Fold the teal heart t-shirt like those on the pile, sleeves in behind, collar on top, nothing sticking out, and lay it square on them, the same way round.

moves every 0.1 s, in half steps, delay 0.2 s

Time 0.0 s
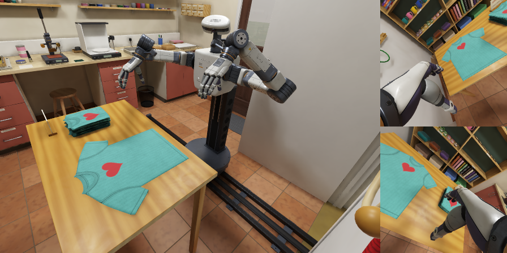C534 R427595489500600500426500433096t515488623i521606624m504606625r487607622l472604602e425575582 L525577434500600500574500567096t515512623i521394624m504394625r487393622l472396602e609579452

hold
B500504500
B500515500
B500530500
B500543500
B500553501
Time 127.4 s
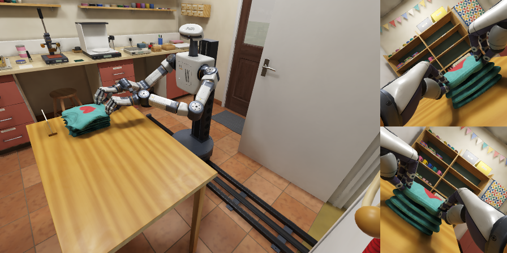C534 R364636509458569440461427444001t517538625i523553627m506554627r488547622l472549609e404654627 L387636484436568464560573533000t516463625i522448626m502450626r487453621l472451609e513636498

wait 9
Rt504543476i496474487m499485492r500501500l500501500 L500502500500500500500t504460478i496526487m503511493r500499501l500499500
R500498500t501526488i498490496m498497496r499509501l498508501 L500500500t502476489i498510495m502501497r499490502l498491502
R500496500t499495498i499511500m498515499r499519501l498520502 L500498500t499505499i499489500m502482501r498475502l498479502
R500494500t498479499i499521499m498520499r499527500l500527500 L500496500t499521500i499476499m502475500r499476500l500475500
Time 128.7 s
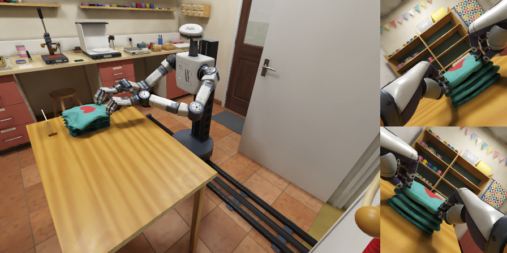C534 R364637509458568440461427444001t517538625i522553627m507554627r488547622l472549609e405655627 L387637484436568464559573533000t516463625i522448626m501450626r487453621l472451609e514637498

R499494502t499474500i499521499m499517499r501520499 L500494500t499526500i499477498m502482499r501485499l501483499
R501494503i499516498m499511499r501512499e492494504 L502492501t499518500m501487499r502491498
R502494501t500493500i500506499r501505499l501504499 L502492501t500506500i500495500m501495500r502494499l501494499
R502494501t499500500i500501500m500502500 L501494503501500498500
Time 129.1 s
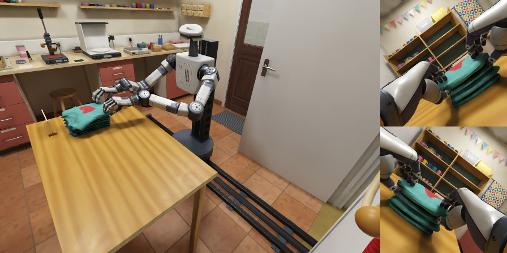C534 R364636509458569440461427444035t515522624i521572626m504573626r487573622l471575610e404654627 L387636484436568464560573533036t515479624i521427626m504427625r486428622l471426610e514637498

R502494501t500502500r500501500 L501494503t500499500r500498500
R501494503i500499500 L501496503t500499500i500501500
R503494503 L502496501
R503496503503500499500 L504496501
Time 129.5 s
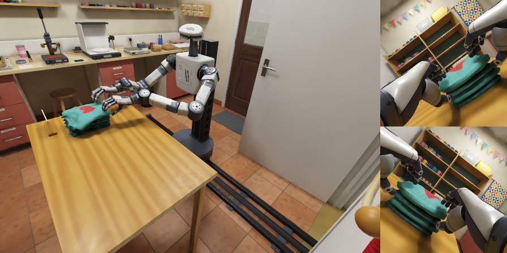C534 R365635509458569440461427444047t515515624i521578625m504578625r488578621l472579609e403653627 L387635485437569464560573533047t515485624i521422625m504422625r488423621l472421609e514636498

R503496503 L503494503
R501494503 L503494503503500499500
R504488506503500497500 L505488504504500495500
R506480508508500494500 L509480505505500491500
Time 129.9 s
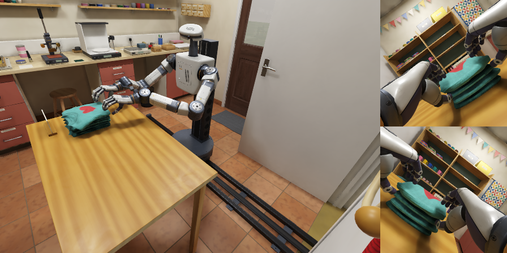C534 R366634510459569441460428443046t515516624i521577625m504578625r487578622l472579609e403653627 L388634485437569464560573533046t515484624i521423625m504422625r487422621l472420609e514636497

R509472511511500493500 L512472508506500489500
R509468511513498494500 L513470511506500487500
R507468511513498492500 L514466509509500486500
R503466509514500490500 L511466504509500484500e498452487
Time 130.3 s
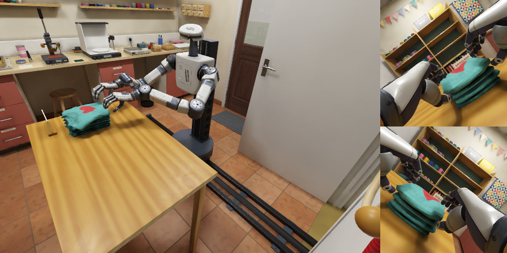C534 R367630512461574444458432440046t515517624i521577625m504577625r487578622l472579609e401650627 L390630486441573467564568536046t515484624i521423625m504422625r487422621l472420609e514631496

R499466508516502488500 L508466496509500484500
R494466504516502488500 L504466493510500482500
R493466502518500489500 L502466494512500483500
R493466502518500489500 L501466492512500483500
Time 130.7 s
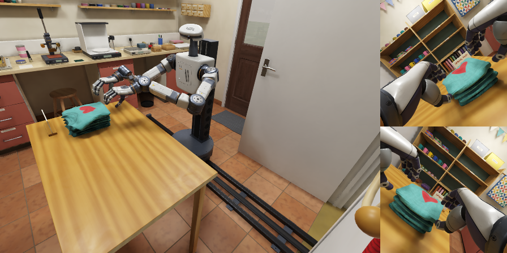C534 R368624514467582452453442433046t515517624i521577625m504577625r487578622l472579609e397642624 L393624487449581471571558540046t515484624i521423625m504422625r487422621l472420609e513622493

R491468503518500489500 L501468490511500480500
R489468503517500487500 L501466490511500480500
R489468503517502487500 L501468490510498482500
R489470501518502489500 L499470489510498482500
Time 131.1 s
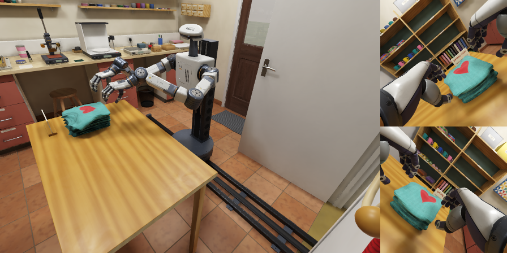C534 R367618515473589462449454427046t515517624i521577625m504577625r487578622l472579609e395632619 L393618486459588478577547543046t515484624i521423625m504422625r487422621l472420609e509613493

R488474498518500489500 L500474487510500482500
R486476498516500488500 L499476485510500482500
R484478497516500490500 L497480484509498484500
R484482497514500490500 L494480486509498484500
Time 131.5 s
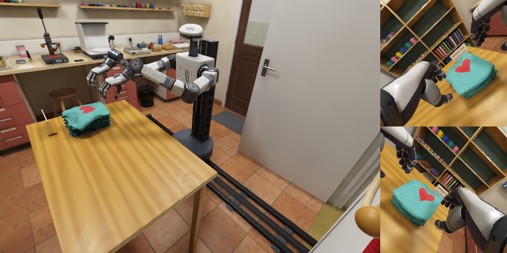C534 R364611516483596476445471422046t515517624i521577625m504577625r487578622l472579609e394620613 L394611484474595485583530547046t515484624i521423625m504422625r487422621l472420609e503605495

R484484497513502492500 L495482484509500486500
R485486495513502492500 L495486484508500488500
R485488495511500493500 L494490486506500489500
R487492496508500494500 L494492487505500491500
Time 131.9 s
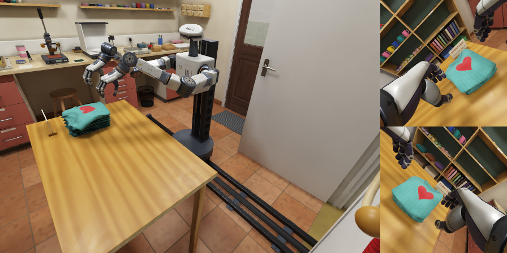C534 R361607516491599486442483420046t515517624i521577625m504577625r487578622l472579609e396610608 L394607481486599492586516549046t515484624i521423625m504422625r487422621l472420609e497598499

R492496498 L496496492
L499498497501498498500
hold
hold
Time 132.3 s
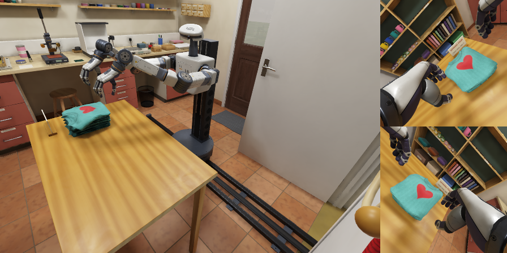C534 R359605515495600493442491419046t515517624i521577625m504577625r487578622l472579609e398603604 L393605478492600496586509550046t515484624i521423625m504422625r487422621l472420609e492593503

hold
R497500503
R496500505 B500500502
R495500509500502500500 B500500504
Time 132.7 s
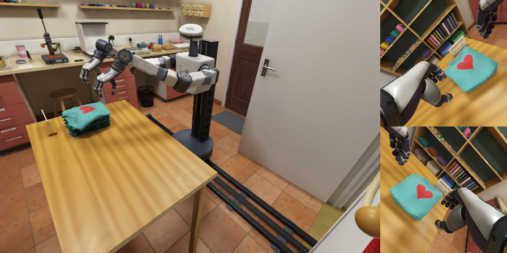C534 R359605515495600493442491419046t515517624i521577625m504577625r487578622l472579609e398603604 L393605478492600496586509550046t515484624i521423625m504422625r487422621l472420609e492593503

R493500510 B500500505
R489500513500502500500 B500500506
R488500517500504500500 B500500507
R485500520 B500500509
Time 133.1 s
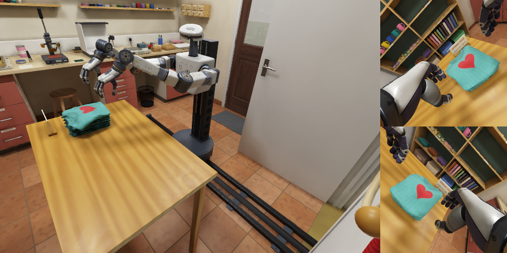C534 R359605515495600493442491419046t515517624i521577625m504577625r487578622l472579609e398604604 L394605477492600496585509551046t515484624i521423625m504422625r487422621l472420609e493593503

R484500522500504500500 B500500510
R484500524500504500500 B500500511
R481500527500506500500 B500500513
R478500531501506498500 B500500514
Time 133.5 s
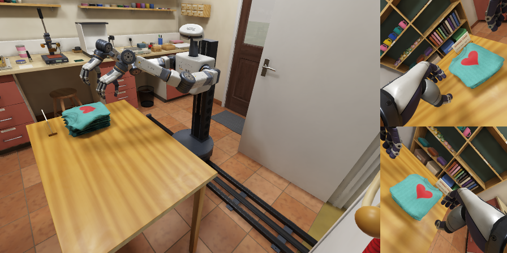C534 R359605515494600493442491419046t515517624i521577625m504577625r487578622l472579609e396605604 L399605473493600495584509554046t515484624i521423625m504422625r487422621l472420609e496593502

R476500534501506498500 B500500515
R476500536500506500500e480506529 B500500516
R473500538500506500500 B500500517
R472500541502508501500 B500500518
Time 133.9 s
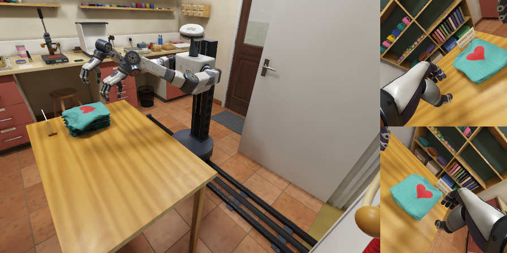C534 R359605515495600493442491419046t515517624i521577625m504577625r487578622l472579609e394607603 L405605468493600495582509557046t515484624i521423625m504422625r487422621l472420609e501593501

R471500543500508500500 B500500520
R470500543500508500500 B500500521
R469500545500508500500 B500500521
R468500548500508500500 B500500521
